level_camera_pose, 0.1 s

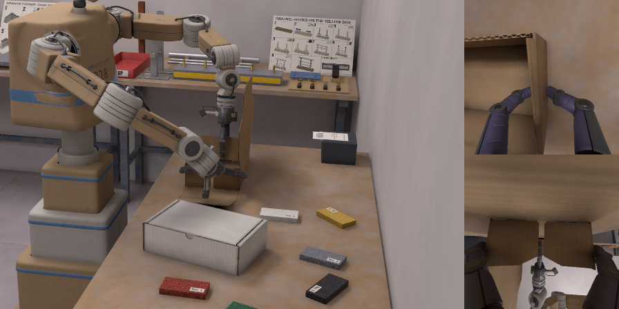R -31 741 1889, 10 50 86, -99 -1 12, 126, tips 0 -92 135, 0 89 137. L 0 754 2113, -2 99 -17, 13 17 98, 17, tips 0 13 144, 0 -20 146. Base. Camera 786, 1 34 94, 100 -3 0
R492685722510550586401499512126t500500500i500500500 L500689778498599483513517598017t500500500i500500500 B500500500

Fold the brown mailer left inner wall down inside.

Rt500501501i500497502 L500688778498599483513517598000t500484493i500528487
